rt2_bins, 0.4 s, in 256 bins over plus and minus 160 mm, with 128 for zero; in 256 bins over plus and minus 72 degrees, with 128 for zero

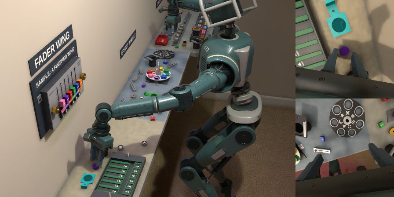R 363 -378 1018, -1 0 -100, -13 -99 0, 110. L 473 686 896, 14 22 -97, 86 -50 1, 32. Base. Camera 6 1742 1885, 20 -83 -53, -97 -23 0

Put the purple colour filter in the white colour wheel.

0 128 128 128 128 128 128 0 130 130 118 128 128 128 180 128 128 128
